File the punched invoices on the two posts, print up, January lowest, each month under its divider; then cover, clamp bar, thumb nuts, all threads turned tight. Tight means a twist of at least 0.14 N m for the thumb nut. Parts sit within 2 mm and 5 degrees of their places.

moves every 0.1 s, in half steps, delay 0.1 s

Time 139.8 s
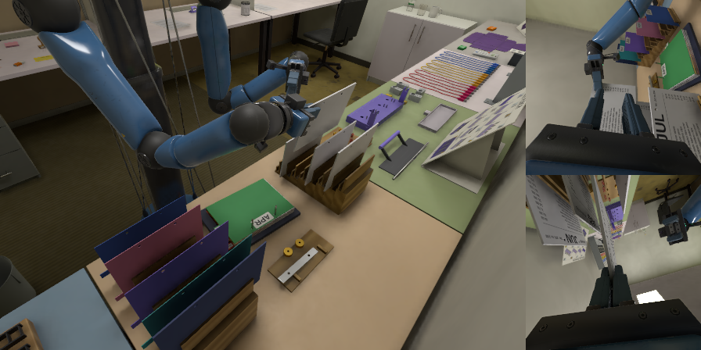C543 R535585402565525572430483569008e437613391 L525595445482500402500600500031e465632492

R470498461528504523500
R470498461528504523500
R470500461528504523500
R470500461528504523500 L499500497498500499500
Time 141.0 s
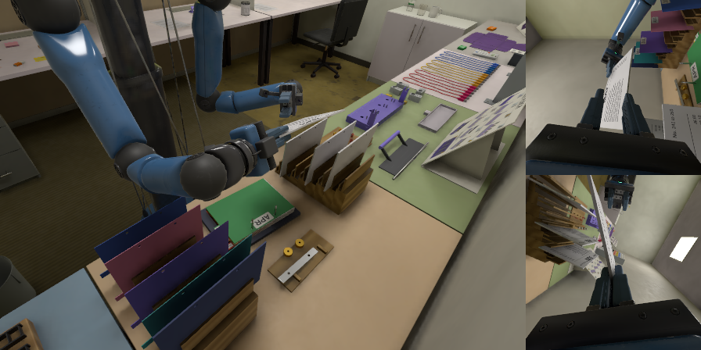C543 R516586377561513578466415540008e428614380 L519600426480475405514595472031e453631494

R500500500518502516500 L494506479489500495500
R500498500510500509500 L498502493
R500498500505500504500
hold
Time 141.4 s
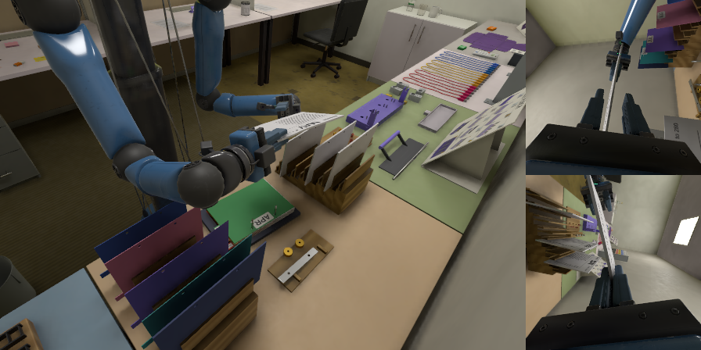C543 R515586376561510579479406528008e427615379 L517602420480467408518591463031e453631496

hold
L497494491
L493490477503498499500
L488482452504498499500
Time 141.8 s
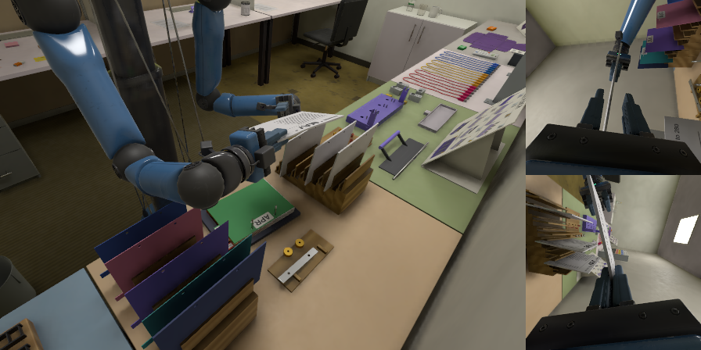C543 R515586376561509579479406527008e427615379 L517601419480467408518591463031e453631496

L484476436504500499500
L487478446
L494486467
L496494486500498500500
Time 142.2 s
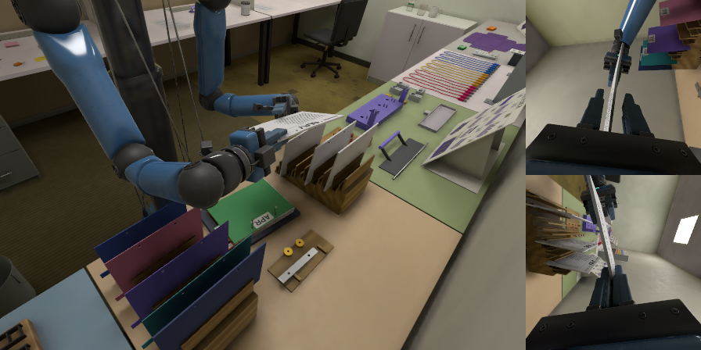C543 R515586376561509579479406527008e427615379 L514597407480469407519592466031e456631496

hold
hold
L499498502500500500468
hold
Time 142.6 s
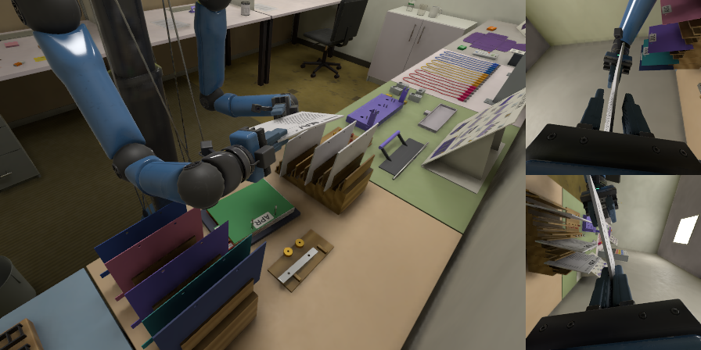C543 R515586376561509579479406527008e427615379 L514596405481469407519592466031e456631497

L500500500
hold
hold
hold
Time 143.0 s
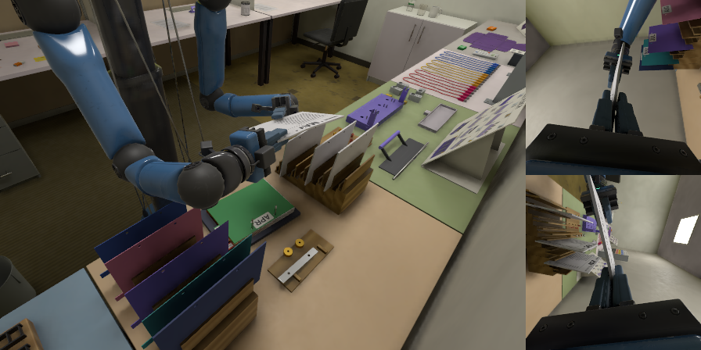C543 R515586376561509579479406527008e427615379 L514596405481470407519592466008e456631497

R500498500500500500518
hold
hold
hold
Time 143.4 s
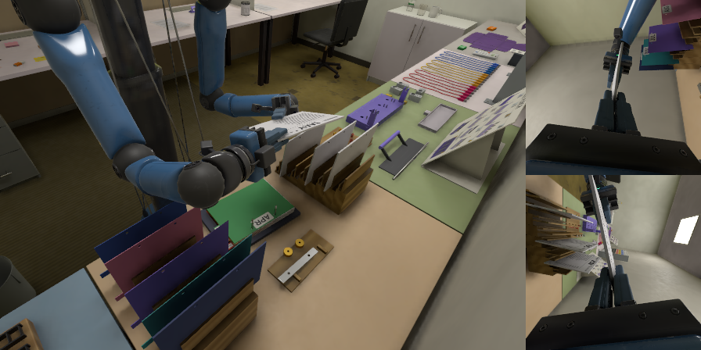C543 R515586376561509579479406527018e427614379 L514597405481470407519592466008e456631497

R497500501
hold
R499500497 L500498500500500500500
R493496487
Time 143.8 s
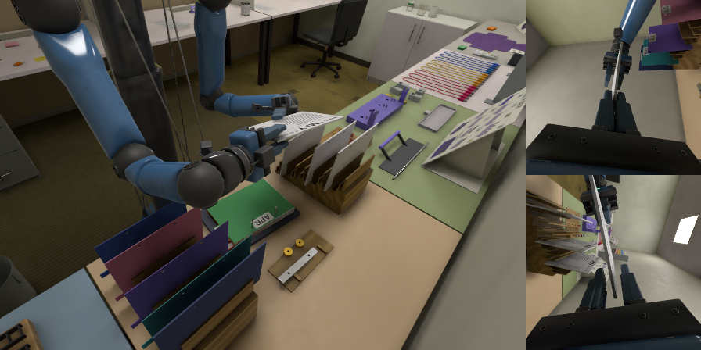C543 R515586376561509579479406527026e427615380 L514597405481470407519592466008e456631497

R486492472
R476486451 L497500501
R469484438 L495502503
R476488455 L486508512505500504500
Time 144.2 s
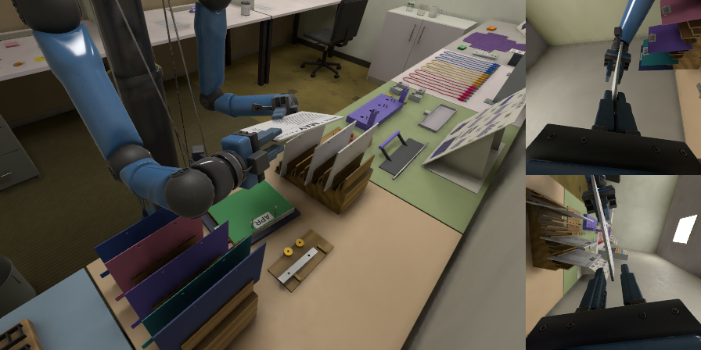C543 R511584368561509579479406527026e427613376 L514597406481470407519592466008e456631497

R489496482 L475516521513500506500
L464522522520498510500
R499498502 L454524513526498517500
R499504502498504506500 L443522487530500518500
